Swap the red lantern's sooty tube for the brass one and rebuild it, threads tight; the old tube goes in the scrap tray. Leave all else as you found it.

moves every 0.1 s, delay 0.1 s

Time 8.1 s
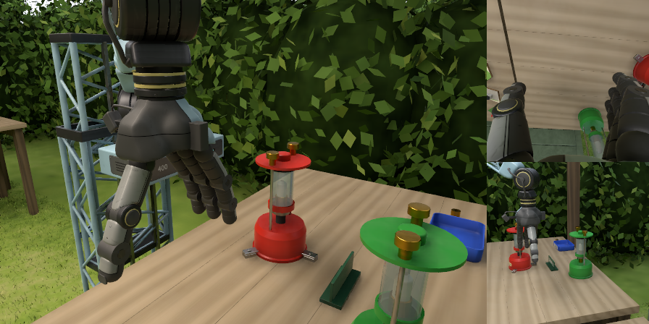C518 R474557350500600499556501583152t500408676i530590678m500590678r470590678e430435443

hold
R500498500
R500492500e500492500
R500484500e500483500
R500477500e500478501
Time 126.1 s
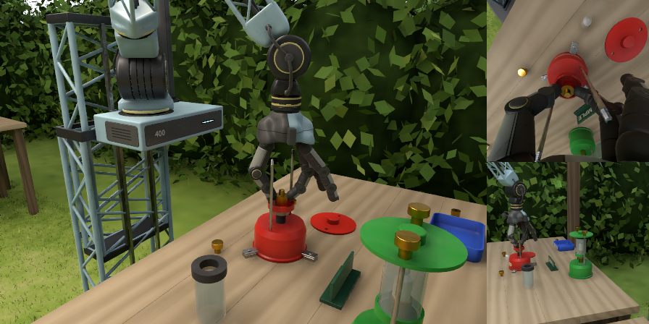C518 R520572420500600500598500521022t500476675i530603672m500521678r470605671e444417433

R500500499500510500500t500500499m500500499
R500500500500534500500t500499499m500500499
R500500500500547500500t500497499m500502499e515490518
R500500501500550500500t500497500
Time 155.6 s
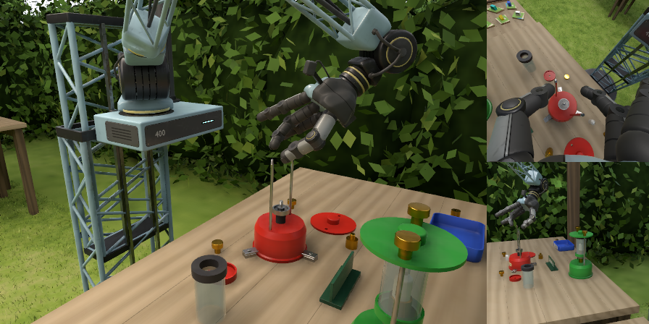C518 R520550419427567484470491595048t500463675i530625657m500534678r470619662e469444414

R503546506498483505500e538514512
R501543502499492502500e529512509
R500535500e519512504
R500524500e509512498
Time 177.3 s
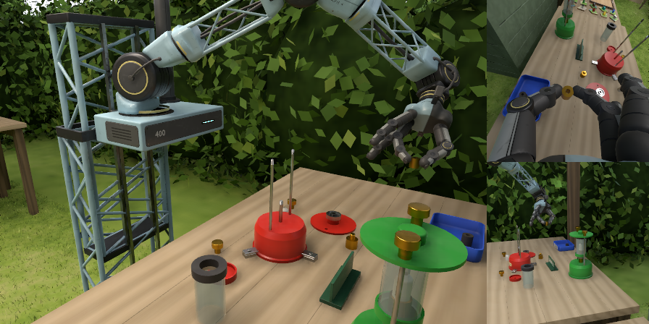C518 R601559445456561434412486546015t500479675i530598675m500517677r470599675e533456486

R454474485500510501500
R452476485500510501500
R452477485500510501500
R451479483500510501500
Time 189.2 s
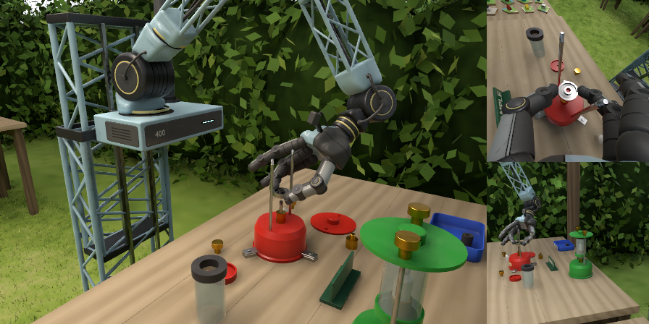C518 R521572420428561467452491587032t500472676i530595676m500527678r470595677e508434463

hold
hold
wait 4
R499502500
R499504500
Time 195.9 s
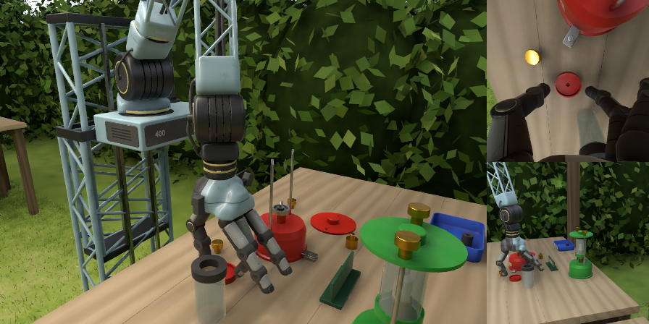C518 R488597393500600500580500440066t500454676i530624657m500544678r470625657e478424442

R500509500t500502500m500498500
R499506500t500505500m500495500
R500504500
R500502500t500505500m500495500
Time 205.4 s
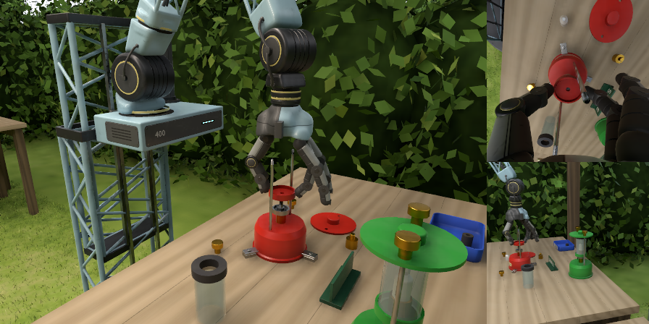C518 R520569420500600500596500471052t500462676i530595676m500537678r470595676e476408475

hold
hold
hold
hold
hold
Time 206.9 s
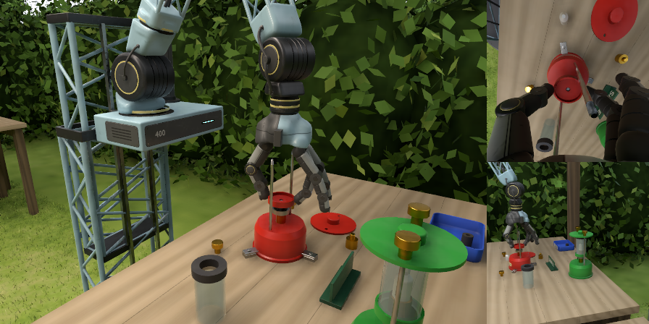C518 R520573420501600500596499471052t500462676i530595676m500537678r470595676e479410473

hold
R500504500
R500508500t500508499m500488498
R500508500t500503499m500496499
R500505500t500499500m500501500
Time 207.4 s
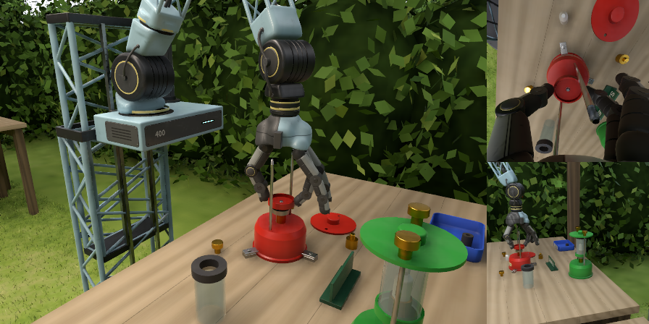C518 R520574420501600500596499471052t500462676i530595676m500537678r470595676e480410472

R499502500
R500501500t500499500
Rt500499500m500501500
Rt500496500i500502499m500503500r500502499
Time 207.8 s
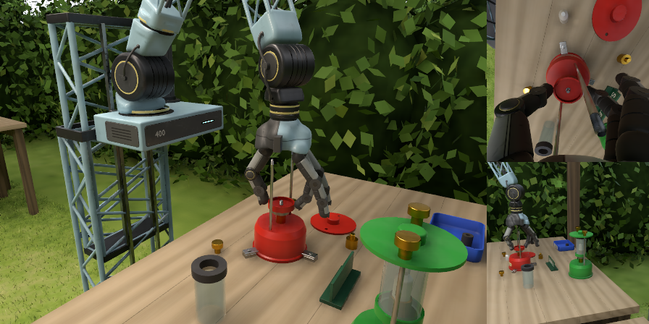C518 R520576420501600500596499471055t500460676i530595676m500539678r470595676e481411472

Rt500493500i500511494m500506500r500511495
Ri500517491m500504500r500516491
Rt500496500i500517490r500520488
R500498500t500502500i500520486m500498500r500520486
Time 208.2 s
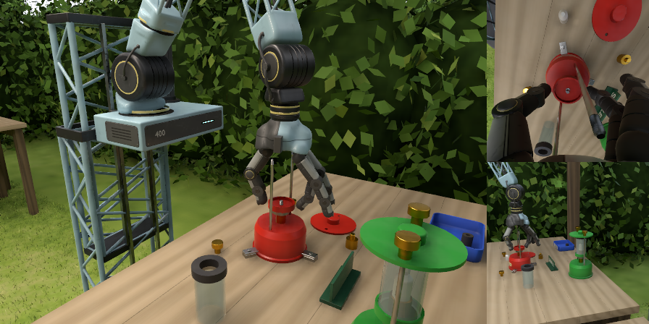C518 R520576420501600500596499471065t500455676i530604671m500543678r470604671e481411472

R500488500t500507500m500494500
R499476500t500510500m500491500
R499463500t500512500i500503497m500489500
R501453500t500511500m500489500
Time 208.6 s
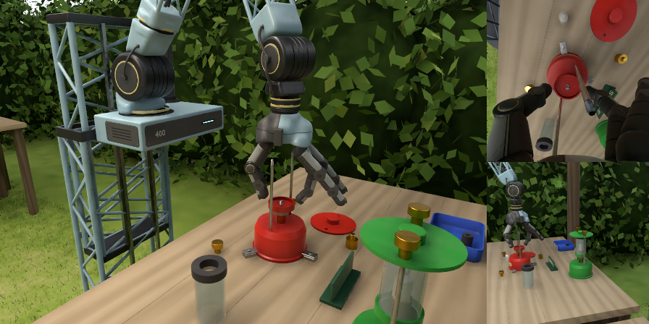C518 R520571420501600500596499471056t500459676i530623658m500539678r470624658e478409474

R509449500t500503499i500499500m500495499r500499500
R520450500500500501500t500501500i500501499m500499500r500501499
R533460500t500503500m500498500r500501499
R544473500t500503500i500501500m500496500r500501500
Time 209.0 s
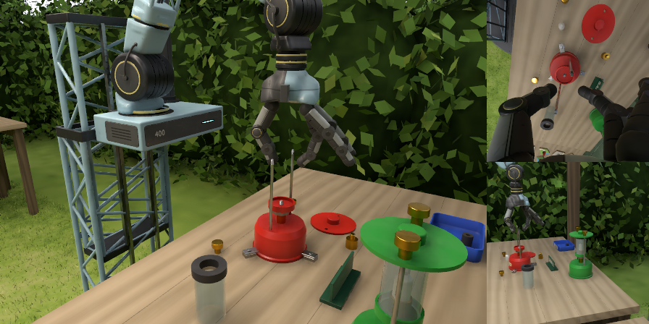C518 R523550420501600500596499471040t500467676i530623657m500530678r470623658e467402483

R550492501t500506499i500496504m500491498r500494505
R550508501t500501500i500499501m500499500r500500501
R545526501m500502501r500501499
R539539501i500502498
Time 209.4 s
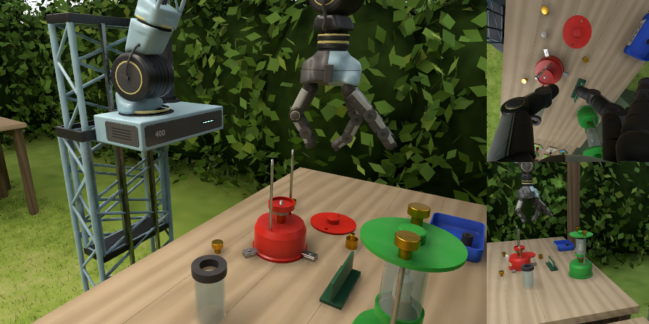C518 R544544420500600500596500471030t500471675i530623659m500524677r470621660e476406483

R530548500e542526489
R522552500
R516555500
R511556500
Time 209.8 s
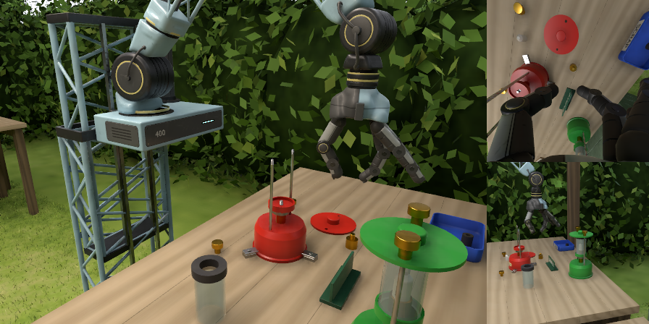C518 R558564421499600500596501471034t500470676i530625657m500527678r470624657e494417478

R506553500
R502547500
R501536500
R500525500
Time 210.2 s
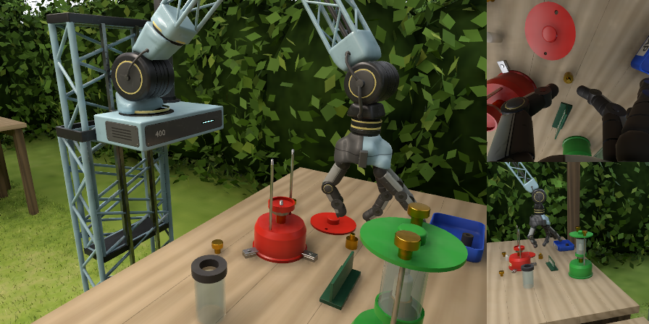C518 R561584421499600500596501471034t500470676i530625657m500527678r470624657e506429471

R499515500
R499508500
R500503500500500500500
R500501500
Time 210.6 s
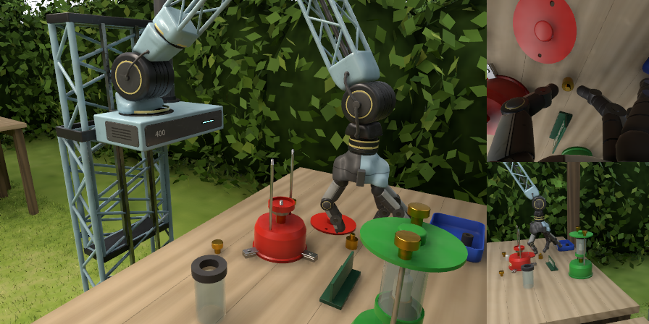C518 R561594421500600500596500471034t500470676i530625657m500527678r470624657e510433468

hold
hold
hold
R499505499
R499510499
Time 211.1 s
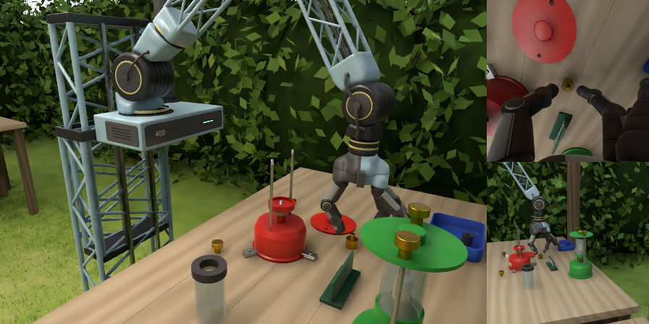C518 R561594421500600500596500471034t500470676i530625657m500527678r470624657e510433468

R500511499
R500509500t500501500m500498500
R500507500t500504500m500495500
R500505500m500495500
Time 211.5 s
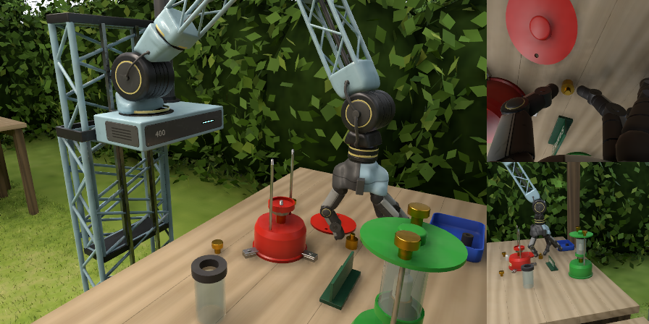C518 R561598420500600500596500471034t500470676i530625657m500527678r470624657e512436466

R500503500t500504500m500495500
Rt500504500m500495500
Rt500504501m500499500
Rt500501499i500499501m500495498
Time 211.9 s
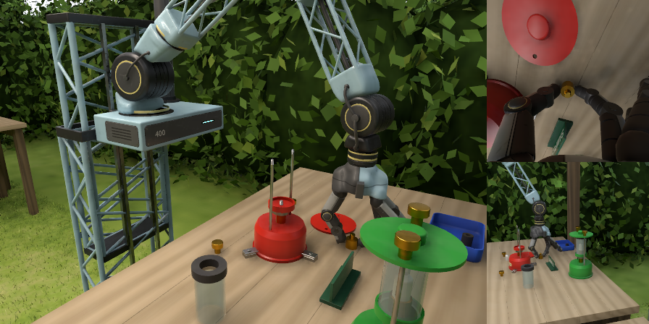C518 R561600420500600500596500471024t500475676i530625657m500522679r470624657e512437466

Rt500505498i500494505m500489496r500495504
Rt500509496i500493506m500482493r500493506
R500498500t500511496i500492506r500492506
R499488500500499500500i500492506m500483494r500492506
R499476500500498500500i500492506r500492506
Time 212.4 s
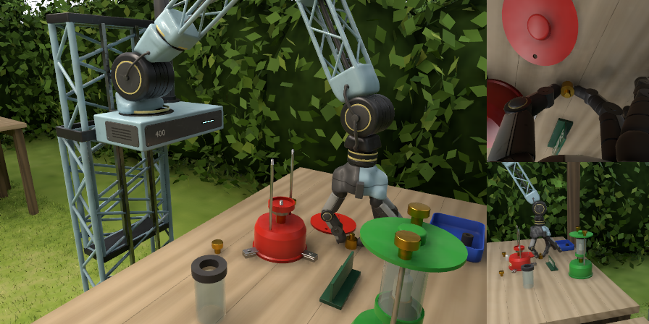C518 R561600420500600500596500471022t500476675i530618662m500520678r470618662e512437466

R496463500500497500500i500492505r500492505
R493454500500495500500i500492505r500492505
R487449499500493500500i500492505r500492505e470469514
R481449499500491500500i500492505r500492505e466469514
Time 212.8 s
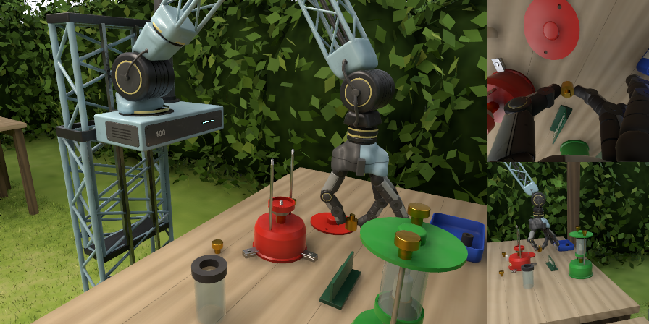C518 R560585420500600500597500476021t500476675i530608669m500520678r470608669e504427470

R475452500500489500500i500492504r500492504e462469511
R468455499501487501500i500493503r500493504e459471509
R462460499501486501500i500495502r500494503
R458467499500484501500i500496502
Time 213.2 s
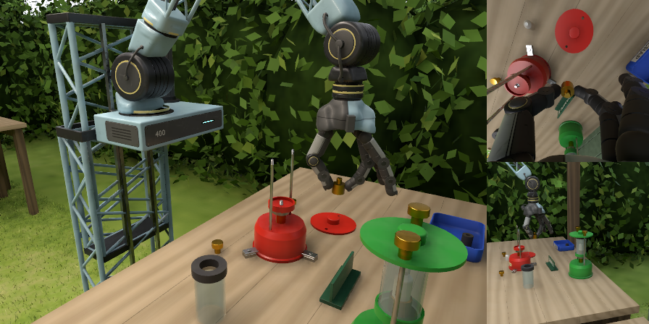C518 R549564420501600500600499492021t500476675i530598675m500520678r470599675e487413475

R454477500500482500500
R453489500501482500500
R459504499501484501500
R469517499500486501500
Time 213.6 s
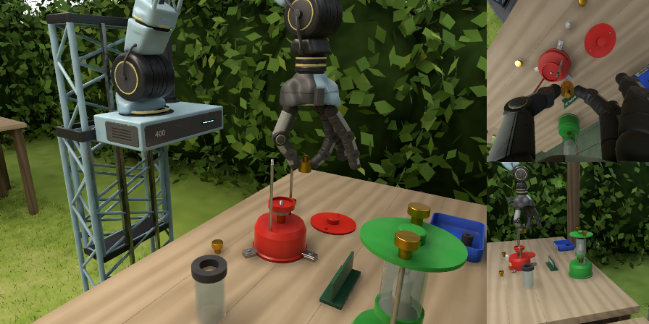C518 R529554420501600500598499518021t500476675i530594676m500520678r470595676e469404478

R482526499500490501500
R491528499500494501500
R497523500
R500514500500499500500
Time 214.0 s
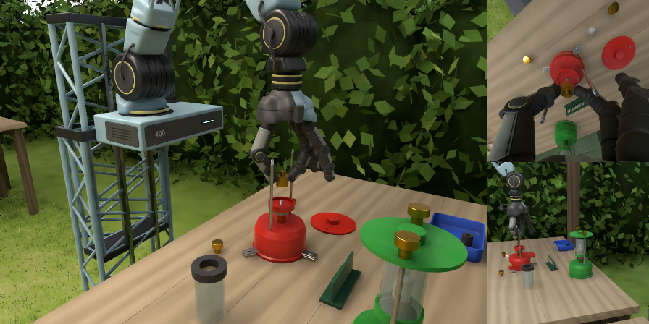C518 R520563420500600500594500533021t500476675i530594677m500520678r470595676e469405473

R500507500
R500504500
R500502500
hold
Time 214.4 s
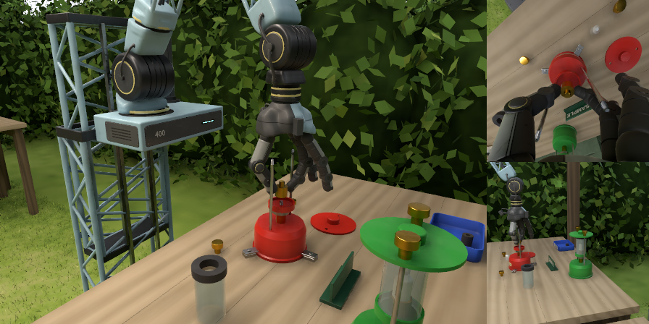C518 R520568420500600500594500534021t500476675i530594677m500520678r470595676e472407471

R499500500
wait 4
R501501501
R501503501
R501504501
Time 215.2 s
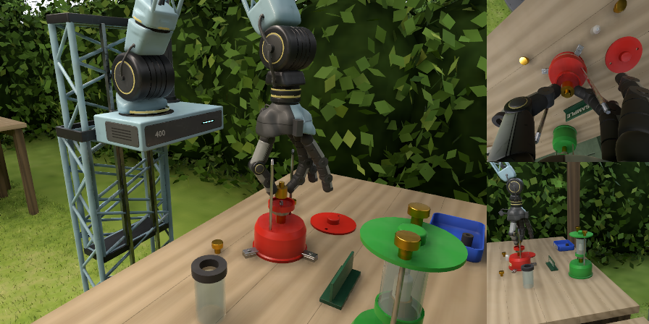C518 R520568420500600500594500534021t500476675i530594677m500520678r470595676e472407471

R500505500
R500505500
R500504500
R500504500
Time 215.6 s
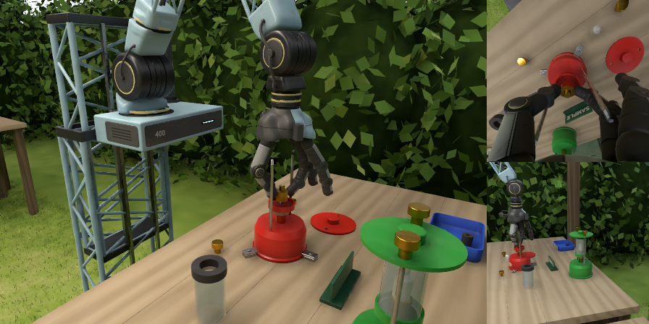C518 R520571420500600500594500534021t500476675i530594677m500520678r470595676e473408470

R499504500
R500503500
hold
hold
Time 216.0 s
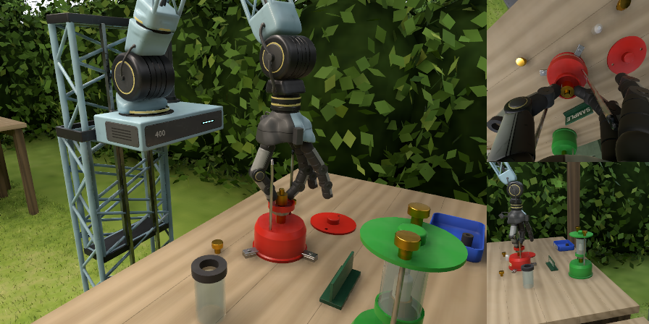C518 R520572420500600500594500534021t500475675i530594677m500520678r470595676e474409469

hold
R500500500500521500500t500518493i500503498m500473488r500503499
R500500500500543500500t500528488m500460479
R500500500500550500500i500502499m500459478r500501499e516502517
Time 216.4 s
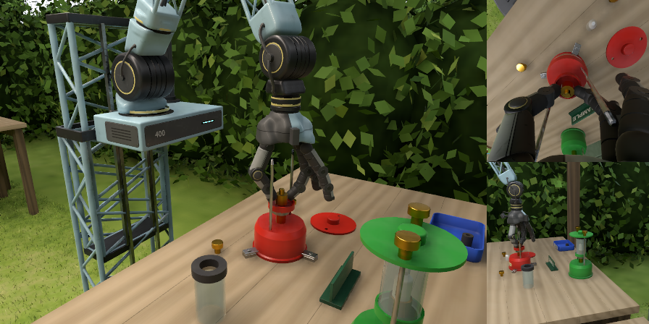C518 R520572420500600500599500513021t500476675i530595676m500520678r470597676e475409470

R500500500500550501500t500528487i500500501
R501500500500550501500i500499501r500498500
R500500500500550501500i500498501r500498501
R500499500499550501500
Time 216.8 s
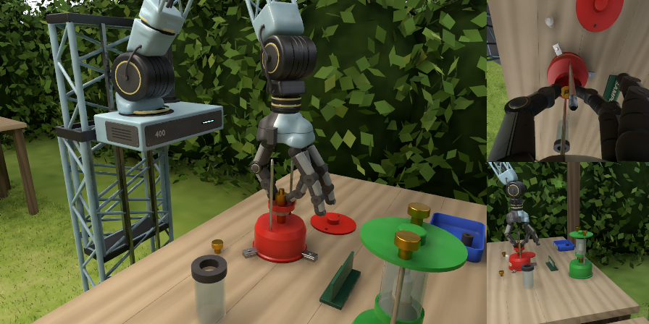C518 R520572419500600500580500440020t500476675i530596676m500520677r470596676e482410476

R500500500499550501500t500521491m500468485
R500500500500550500500t500507498i500501500m500488496r500500499
R500500500500547500500t500499500m500499500r500501499
R500500500500529500500m500500499
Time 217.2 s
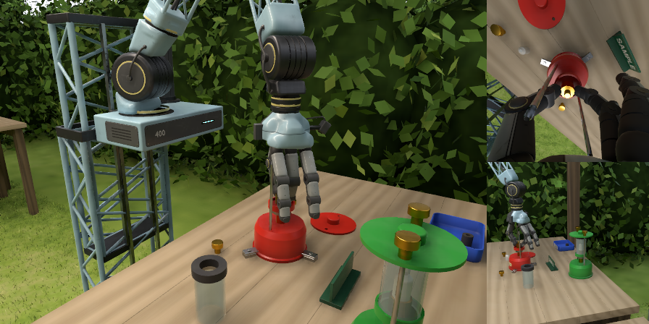C518 R520572419500600500517500401021t500476675i530596676m500520678r470594676e488412483

R500500501500506500500m500500499r500501500
R500500500500479500500t500499500m500500499
R500500500500459500500t500497500m500502500
R500500500500451500500t500497500e488496487
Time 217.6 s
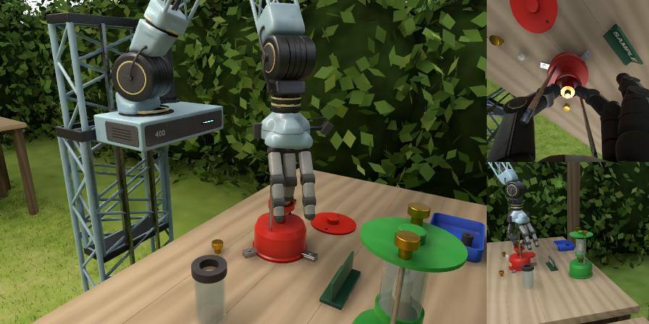C518 R520572419500600500514500401025t500474675i530596676m500523678r470596675e489412484

R500500500500450500500
R500499501500450500500i500512493m500503500r500512494
R499499500500450500500i500520488r500519489
R499500500501450500500i500520487r500519488
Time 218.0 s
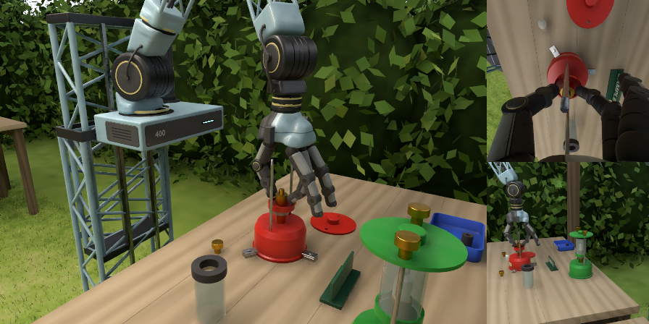C518 R520572420500600499578500437030t500472675i530599675m500525678r470599674e483410478

R500500501501450500500t500501500i500518486m500499500r500518486
R500500500500450499500t500504500i500511491m500496500
R499500500500454499500
R499500500501472500500t500504500m500496500r500503498
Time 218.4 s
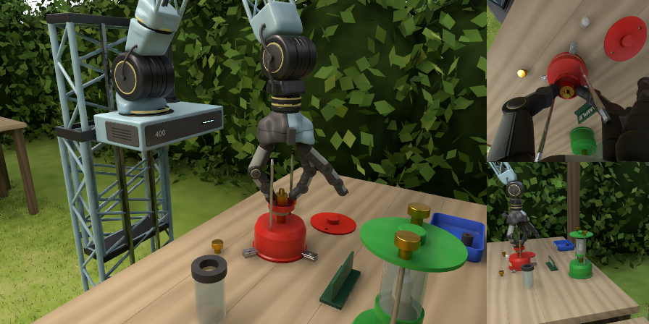C518 R520572420500600499598500518027t500473675i530623658m500524678r470623658e476409471

R501500500501494500500t500499500m500496500
R501500500500520500500t500499500m500501500
R500500500500541500500t500510497i500497503m500486495r500496503e513501514
R500500500500550500500t500522492i500493506m500470487r500493506
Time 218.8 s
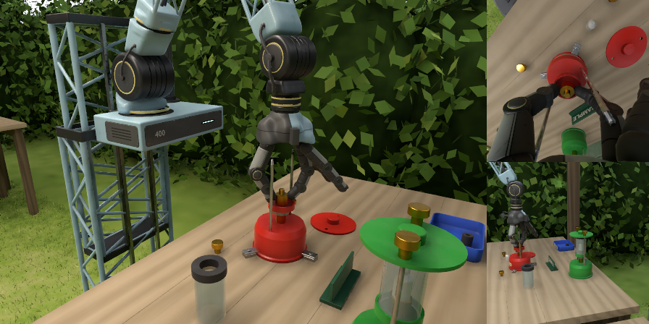C518 R520572420500600500599500513025t500473676i530625657m500522678r470625657e475409469

R501500500500550501500t500529488i500493506m500459478r500493506
R500500499500550501500i500492506r500492506
R500499499499550501500t500528487i500492506m500460478r500492506
R500499500499550500500i500492506r500492506
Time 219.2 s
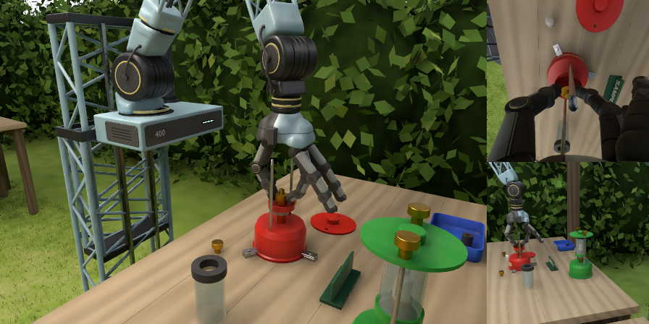C518 R520573420500600500580500440020t500477675i530616664m500520677r470616664e482410476

R500500500500550500500t500521491i500495503m500468485r500495503
R499499499500550501500t500507498i500502499m500488496r500501499
R500499500500546501500t500499500i500505496m500499500r500505496e517506518
R500500500500528500500m500501500
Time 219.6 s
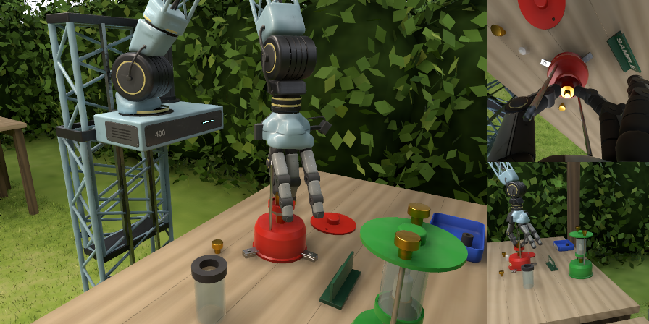C518 R520572419500600500517500401021t500476675i530613667m500520677r470611667e488412482

R500500500500506500500t500499500
R499500500500480500500i500500499
R500500501500459500500t500498500i500500499m500502500
R500500500500451500500t500497499i500500499m500502499
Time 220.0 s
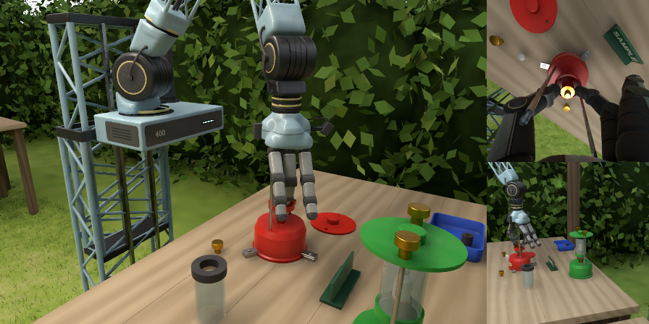C518 R520572419500600500522500402025t500474676i530608670m500523678r470615664e490412484

R500500500500450500500i500503498
R500499501500450500500t500499500i500512491m500501500r500502499
R500499501500450499500i500516488m500502501r500506496
R499500500501450499500t500500501i500512491r500507495e487497486
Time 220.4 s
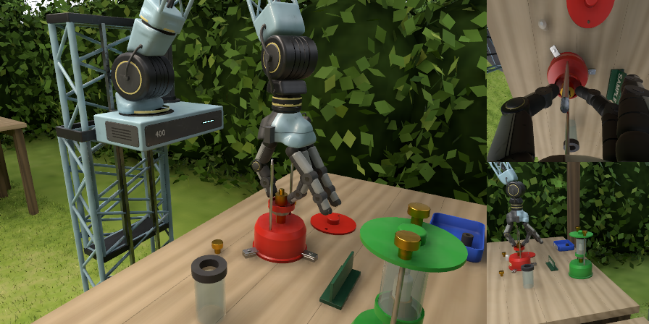C518 R520572420500600499584500445029t500472675i530609669m500524677r470617663e483410477

R499500500501450500500i500513489m500500501r500507494
R500500501500450500500t500503500m500496500
R500499500500454499500t500505500m500495500
R499500500500472500500m500495500r500502498
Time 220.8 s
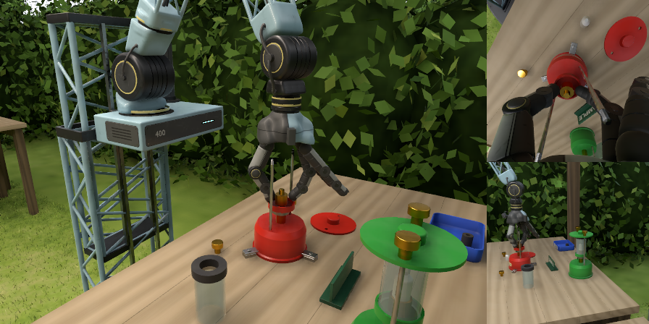C518 R520572420500600500600500509029t500472676i530619662m500525678r470623659e477409471

R500500500500490500500t500499500m500495500
Rt500504498m500492497r500502498
Rt500516494i500501499m500477490r500499501
R499500499500504500500t500527489i500498502m500464481r500495504
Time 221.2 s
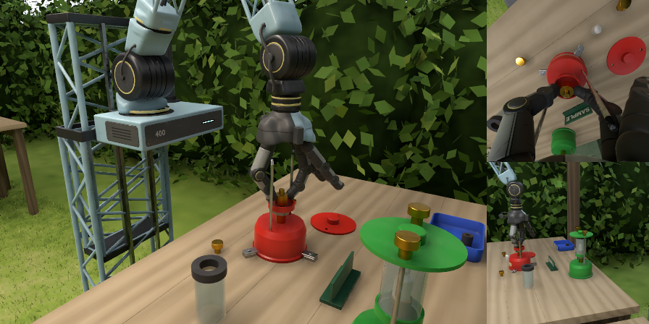C518 R520572420500600500594500535023t500474676i530620661m500520678r470622660e475409469

R500500500500522500500t500529488i500494504m500460478r500492506
R500500500500541500500t500528487i500493505r500491506
R501500500500549500500i500493505m500459478r500492506
R501499500500550501500i500492505r500492505
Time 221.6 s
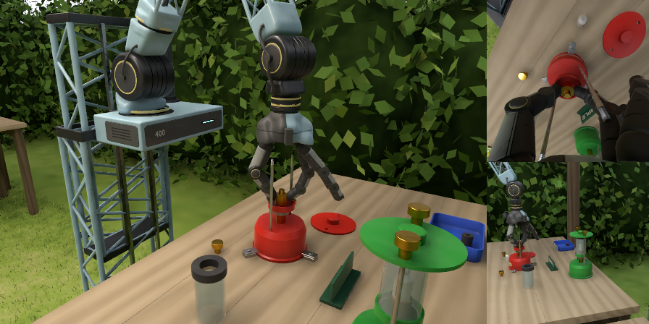C518 R520573420500600500600500503020t500476675i530613666m500519677r470614666e477409471

R500499499500550501500t500527488i500492505r500492505
R500500499500550500500e516504517
R500499500500550500500i500493504r500493504
R500499500500550501500t500521492i500496502m500468485r500496502
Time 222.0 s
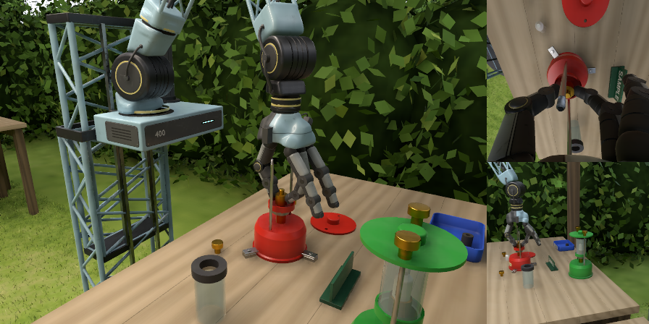C518 R520573420501600500567500426020t500477675i530604672m500519677r470604672e483410478

R500500500500550501500t500507498i500501500m500488496r500501500
R500499500500546501500t500499500i500504498m500499500r500504498
R500500500500529501500m500501500
R500500500500506500500t500499500
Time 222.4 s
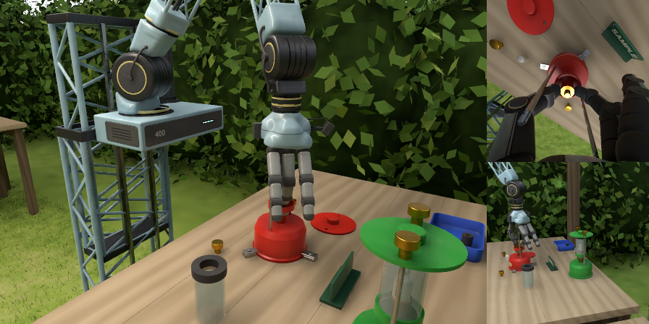C518 R520572419500600500503500400023t500475676i530605672m500521678r470604672e490413484

R500500501500479500500m500500499r500501499
R499500501500459500500t500498499m500502499
R500500500500451500500
R500500500500450499500
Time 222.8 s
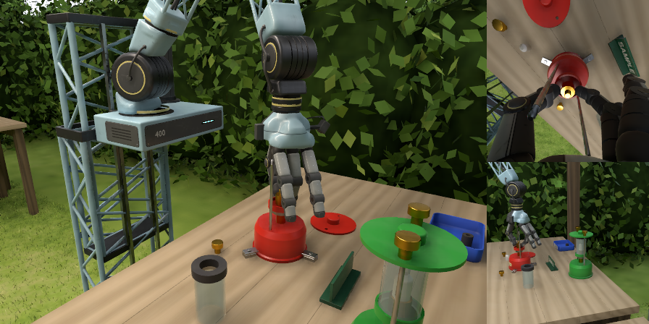C518 R520572420500600500540500408027t500473675i530605672m500523677r470605671e488412482

R500499500500450499500i500503498m500501500r500502499e486496486
R499499500500450500500t500500501i500511493m500502501r500510493
R500500501500450500500t500499501i500512491m500502501r500514490
R500500501501450500500i500516488m500500501r500516488
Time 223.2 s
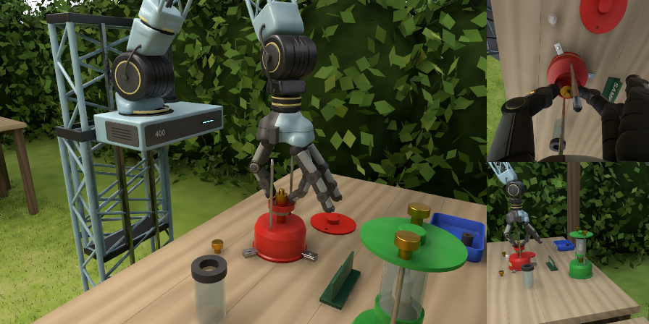C518 R520572420500600499593500462029t500472675i530612667m500525678r470611667e481410476

R499500500501450500500t500503500m500496500
R499500500501454499500t500504500m500495500
R500500500500472499500m500495500
R500500500500494500500t500499500m500495500
